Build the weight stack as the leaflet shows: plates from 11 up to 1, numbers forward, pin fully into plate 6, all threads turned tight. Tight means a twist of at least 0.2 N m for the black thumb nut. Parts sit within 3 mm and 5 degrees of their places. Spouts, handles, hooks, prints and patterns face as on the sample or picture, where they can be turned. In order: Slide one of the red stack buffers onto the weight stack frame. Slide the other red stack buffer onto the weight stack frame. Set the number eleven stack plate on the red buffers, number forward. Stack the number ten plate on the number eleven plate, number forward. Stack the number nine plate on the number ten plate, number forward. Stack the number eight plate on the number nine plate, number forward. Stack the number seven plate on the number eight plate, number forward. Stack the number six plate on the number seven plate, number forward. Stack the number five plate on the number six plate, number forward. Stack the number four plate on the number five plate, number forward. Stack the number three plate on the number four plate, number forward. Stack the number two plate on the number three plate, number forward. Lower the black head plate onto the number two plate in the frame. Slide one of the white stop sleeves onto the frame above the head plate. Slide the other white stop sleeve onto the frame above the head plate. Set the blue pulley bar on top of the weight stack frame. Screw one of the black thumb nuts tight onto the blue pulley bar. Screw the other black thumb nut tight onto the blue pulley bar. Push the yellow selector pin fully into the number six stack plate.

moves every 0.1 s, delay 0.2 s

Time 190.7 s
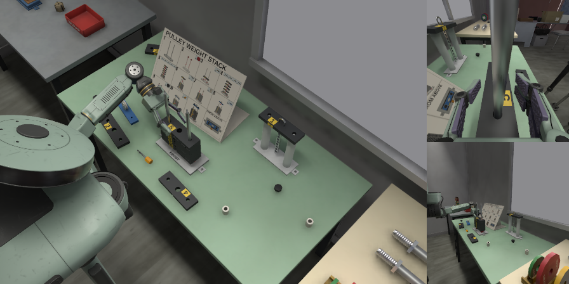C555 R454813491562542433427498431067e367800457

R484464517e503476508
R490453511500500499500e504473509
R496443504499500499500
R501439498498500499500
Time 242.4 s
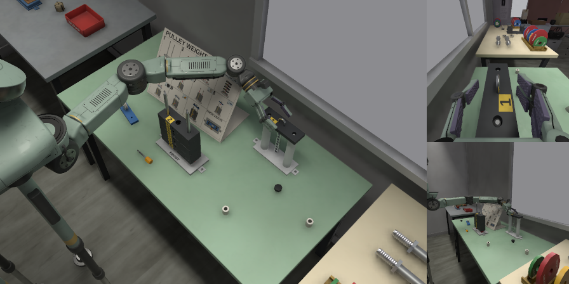C555 R549799482563542435428500431074e421772508

R500501500500500500460
R500500500500500500460
R500500500500500500460
R500500500500500500460
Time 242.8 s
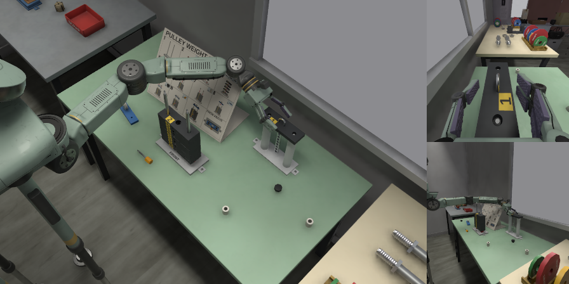C555 R549800482563542435428500431067e421772508

R500500500500500500460
R500500500500500500490
R500500500500500500490
R500500500500500500490
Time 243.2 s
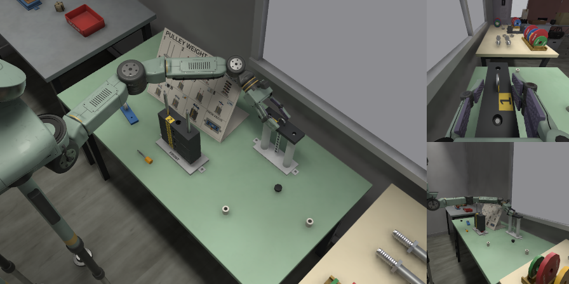C555 R549799482563542435428500431054e421772508

hold
hold
hold
hold
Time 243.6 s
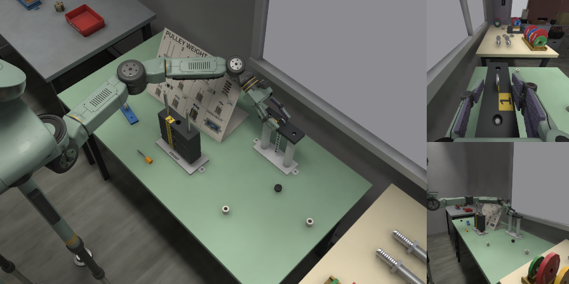C555 R549799482563542435428500431054e421772508

R500490500
R500479500
R500467500e502479497
R499461499e502478497
R499461500
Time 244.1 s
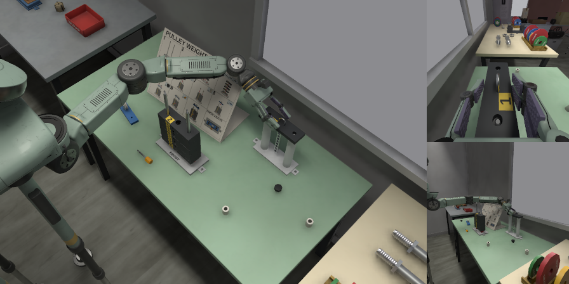C555 R549794482562543435428500431054e422767507

R499463501
R498462500
R495463499
R484465498
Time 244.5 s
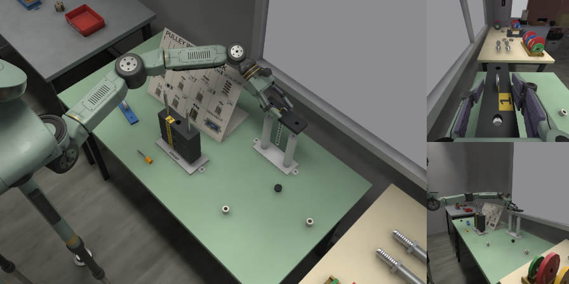C555 R549781482562543435428500431054e422760506

R469468499
R453474499
R442480499e441481525
R438483500e438483521
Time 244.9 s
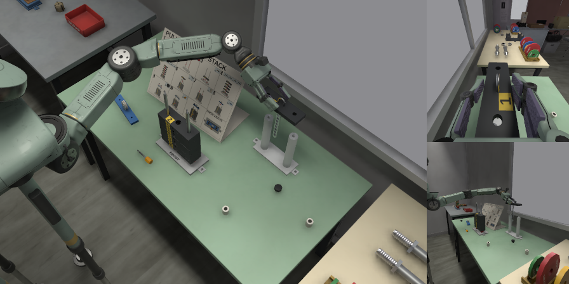C555 R541768481563543435428500430054e409752511

R438483503e439485515
R437482507
R439480509
R439480510
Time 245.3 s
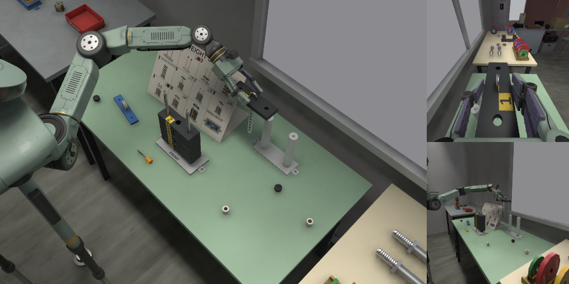C555 R515762482563543435428500430054e383745518

R438480510
R439481509e443497496
R438481508e443499493
R440483506e445501490
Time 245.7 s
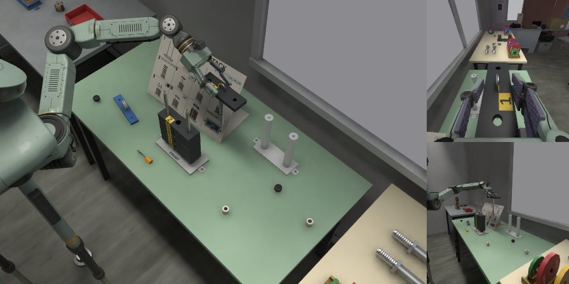C555 R490755485563543435428500430054e359742518

R443486505e448505489
R450493504e455508489
R462500503
R476507502
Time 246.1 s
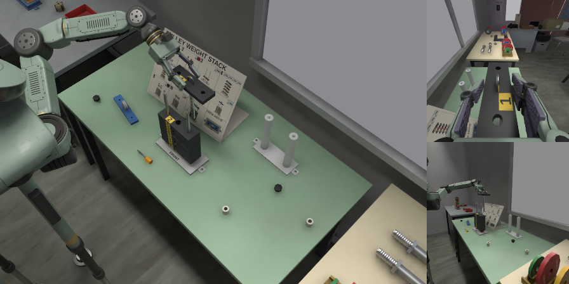C555 R466750487563543435428500430054e338743513

R488508502
R496505502
hold
hold
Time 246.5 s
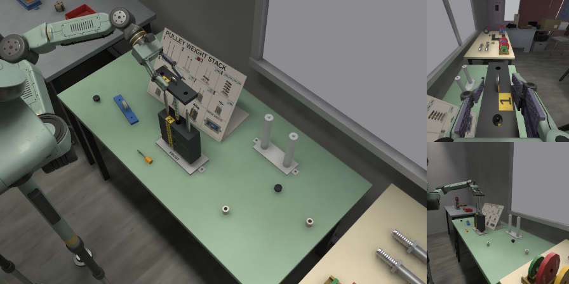C555 R457753488563543435428500431054e332746512

R499497500
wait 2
R499504501
R499511501
R499514500
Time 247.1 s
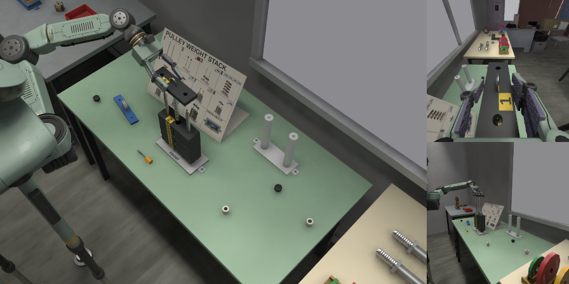C555 R457753488563543435428500431054e332747512

R499514500
R499516500e497507501
R499520500e497508501
R499521500
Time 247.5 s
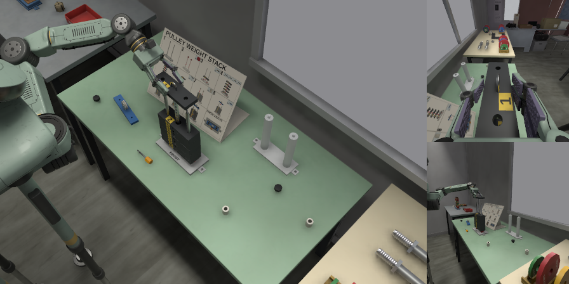C555 R457760488563543435428500431054e331750513

R499519500
R499516501
R499514500
R499514500
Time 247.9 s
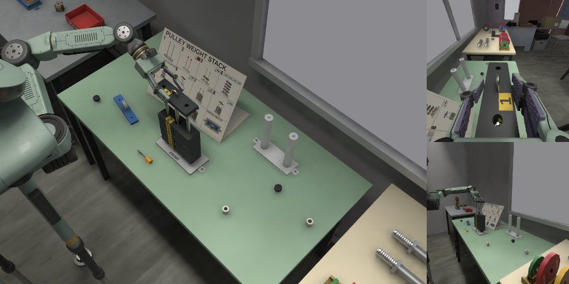C555 R457770488563543435428500431054e330754514

R499516500
R499524500e499511502
R499534500e497515502
R499540500e498521503
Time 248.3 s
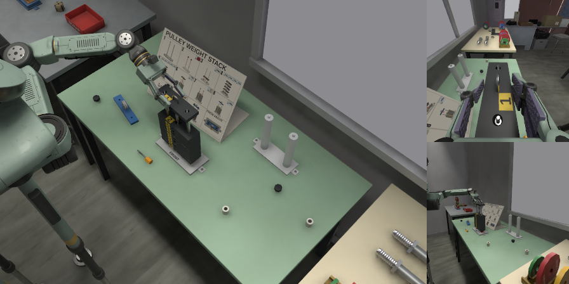C555 R457777488563543435428500431054e330758515

R499540501e498522503
R499532500e498517502
R499524500e499511501
R499514500
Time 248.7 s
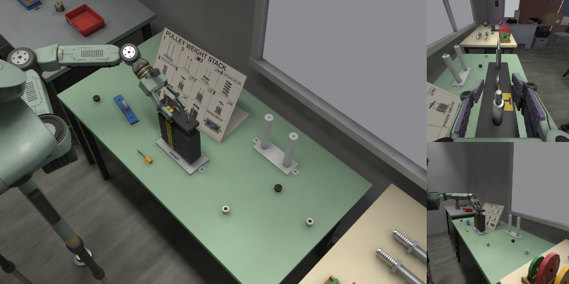C555 R457794488563542434428500431054e329767516

R499507501
R499502501
R499500500
hold
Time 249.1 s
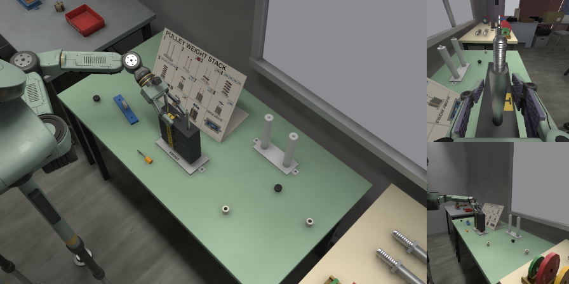C555 R457800488563543435428500431054e329768517

hold
Re498510500
Re498524501
hold
hold
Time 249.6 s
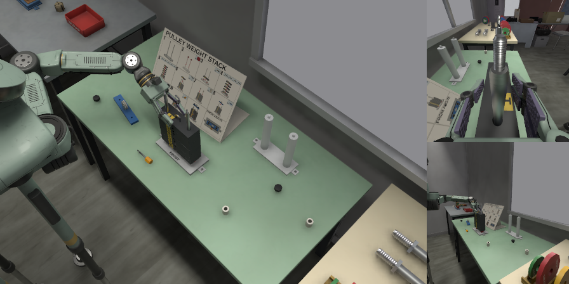C555 R457800488563543435428500431054e329773517

hold
hold
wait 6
R500499500500500500513
hold
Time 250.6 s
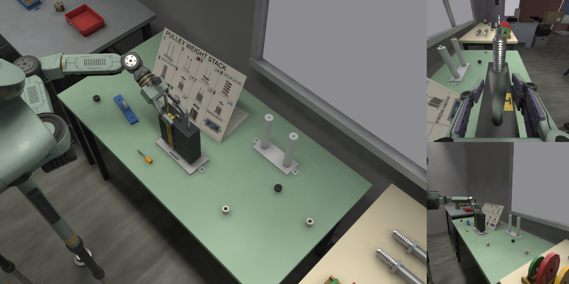C555 R457800488563543435428500431054e329774517

hold
hold
hold
hold
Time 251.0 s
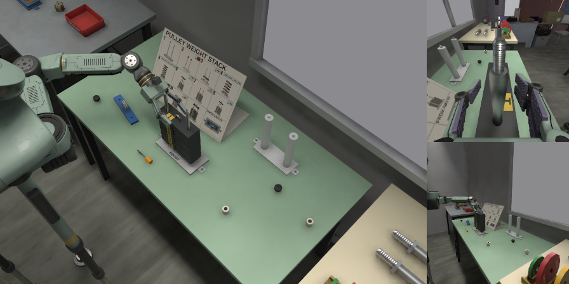C555 R457800488563543435428500431067e329774517

R497498502
R492491508
R486484515500500499477
R482480519500500500500
R480474522501499501500
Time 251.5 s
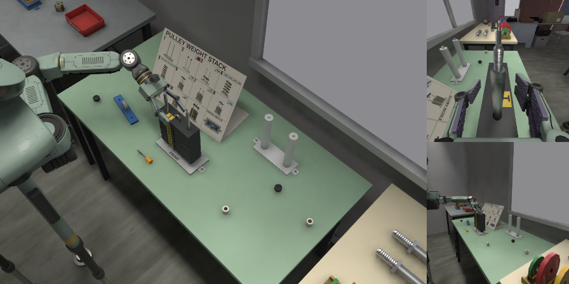C555 R454797491563542435428500431067e327773516

R480464522503499503500
R482455521504498504500e492464492
R487447519506497506500
R493446514507496508500
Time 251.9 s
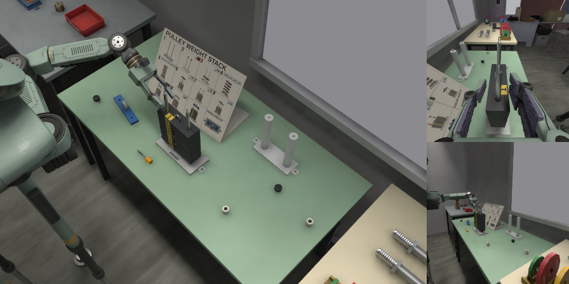C555 R446782500563547438430500429044e322764512

R502448509508496509500
R514457503508496509500
R529472495507497507500e533476508
R541488487505498505500e540493516
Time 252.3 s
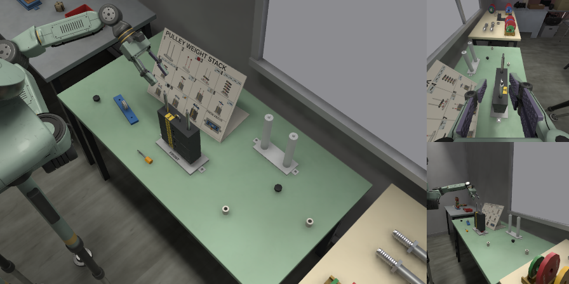C555 R446761505559561448434500425044e326744509

R551504481503499504500e547504521
R557515475503499503500e551503519
R558523473503499502500e550501514
R555527472503497503500e550501510
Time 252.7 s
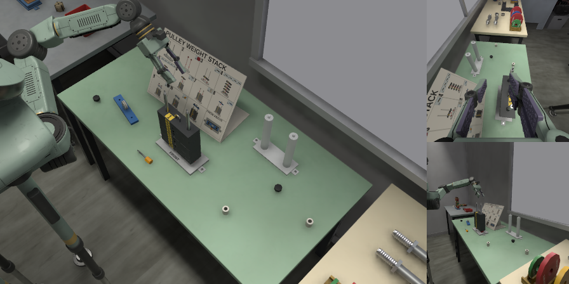C555 R466760497555568452435500424044e346743516

R552531471504495505500e551501507
R549534469506492508500e553499503
R547538467508488511500e558499499
R543539466510485513500e564501495
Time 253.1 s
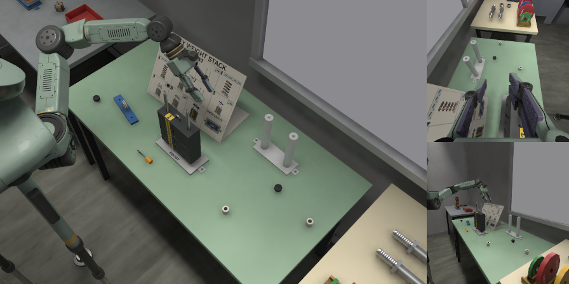C555 R488772485552575460440499420044e368742519

R540541464510482516500e572505489
R536542464510479519500e577505480
R532544462509477521500e581507471
R528545460507475522500e579504460
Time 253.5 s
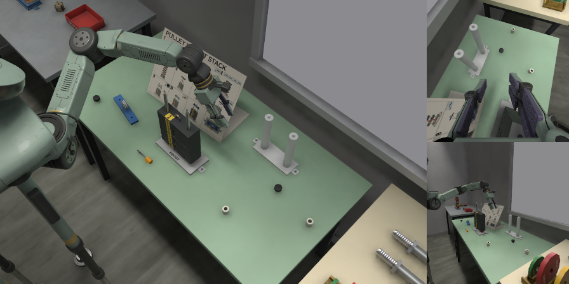C555 R505789470540590482461499408044e397744515

R524547456505472521500e572503454
R517546455503471515500
R508545451501469508500
R498544449501468500500
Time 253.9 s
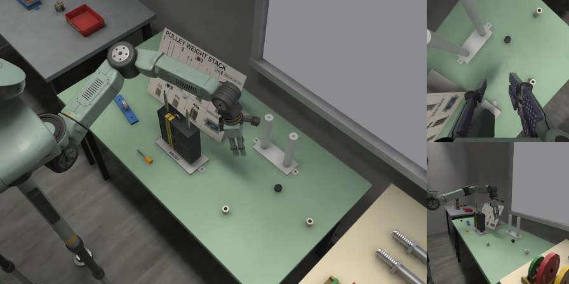C555 R515807453516599499499500400044e427746497

R486539449503468490500
R476533452507469483500e510490483
R470528458510473480500e515502482
R471524464511477480500e522515478
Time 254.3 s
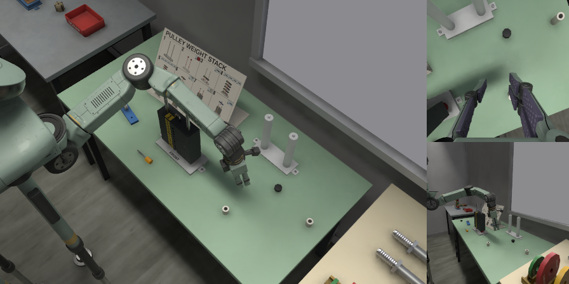C555 R511824432524596513543502410044e435745487

R475524470510481482500e525516471
R482522479508486487500
R490519489505492493500
R495514495502496498500
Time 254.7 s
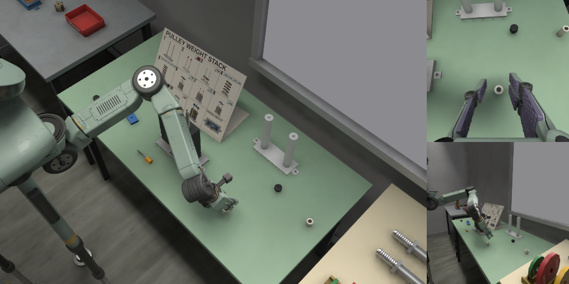C555 R500834419540585535566500425044e444750476

R499507499501498500500
hold
R500500500500500500500
hold
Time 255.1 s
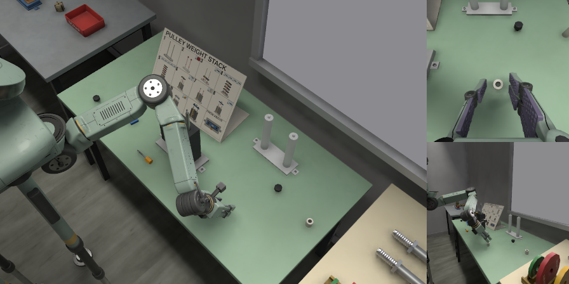C555 R499837418540583539569500428044e447752473

R500506501
R502516502
R503523502
R503523502
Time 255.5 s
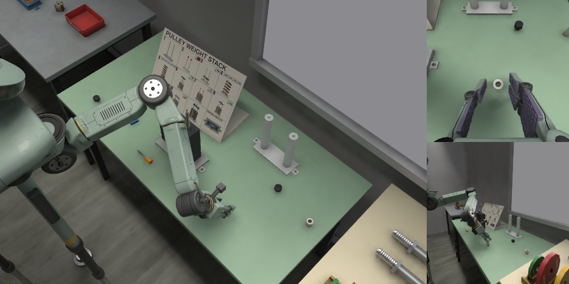C555 R500840419541583539569500428044e447754473

R502518502
R501510501
R500504501
R500501500
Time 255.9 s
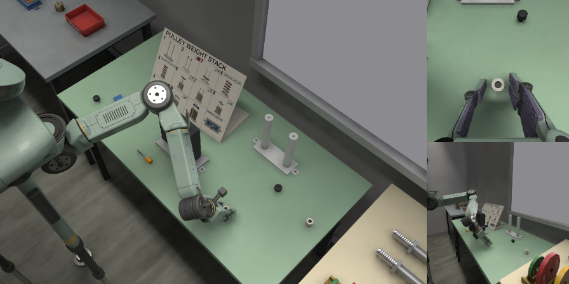C555 R500848419540583539569500428044e448758473

hold
R500500500500500500460
R500500500500500500460
R500500500500500500460
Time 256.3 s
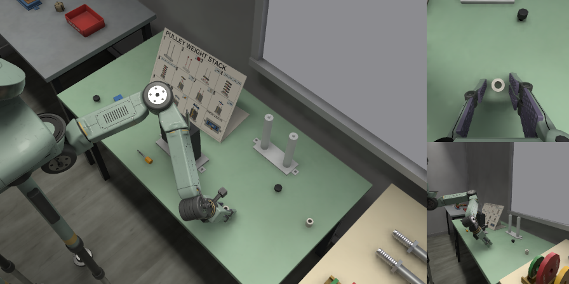C555 R500848419540583539569500428040e448759473

R500500500500500500463
hold
hold
hold
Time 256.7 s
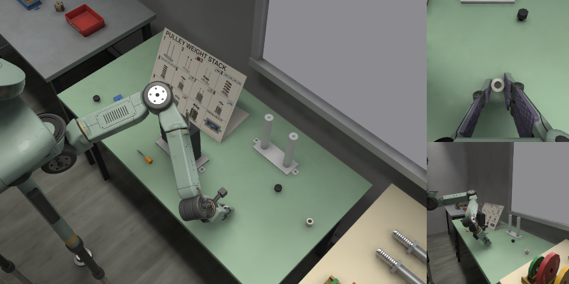C555 R500848419541583539569500428023e448759473

hold
hold
hold
hold
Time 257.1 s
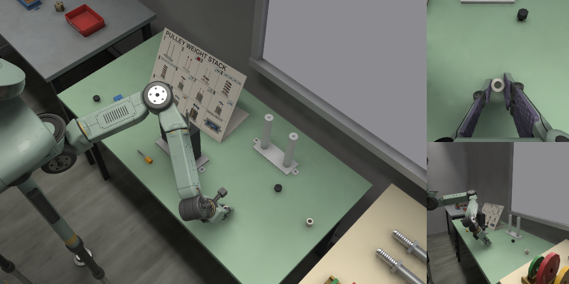C555 R500848419541583539569500428022e448759473

hold
R500487500
R500475501500501500500
R500465507500506500500
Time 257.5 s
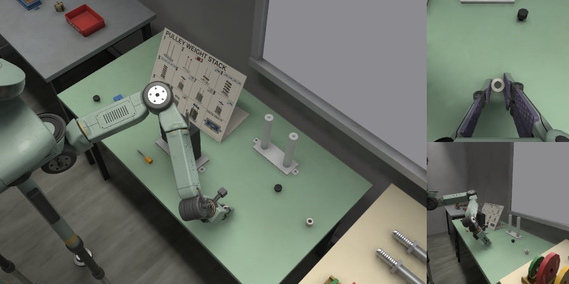C555 R500846419541583539569500428022e448758473

R499462514499512500500
R498460527499523501500e462482550
R497463536500532501500e447498568
R494462540500537499500e434503572
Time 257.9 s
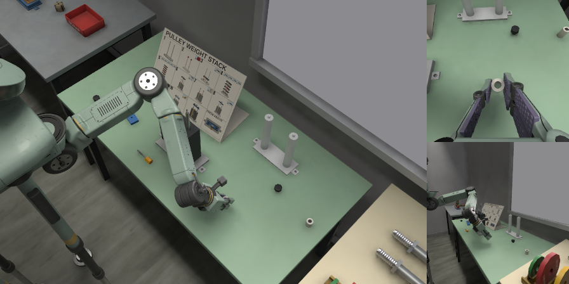C555 R500831425546583530555500416022e439748485

R490458538500538498500e425495562
R486453533500537498500e421490549
R483449529500537497500
R481445525500537496500
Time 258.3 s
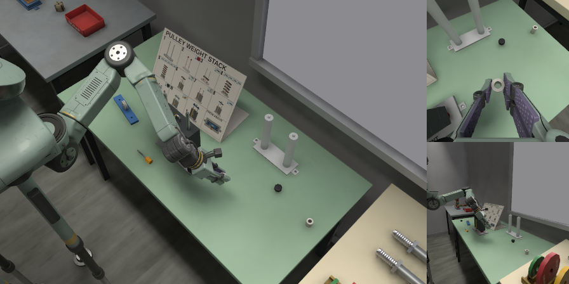C555 R496814440556582503505500400022e409747510

R479443523499536496500
R478444523498536497500
R476444526498537498500
R476447529498536499500
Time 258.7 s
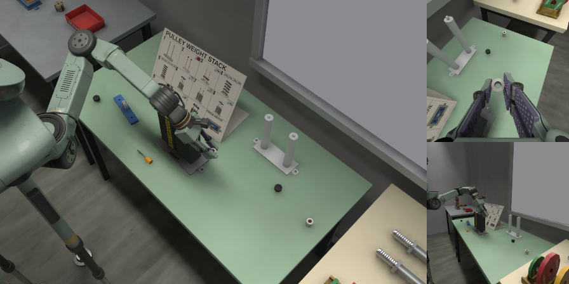C555 R487790451555579473455501411022e381750521

R475450532499536501500
R475458535501536502500
R476465538503534503500
R479477535504529503500
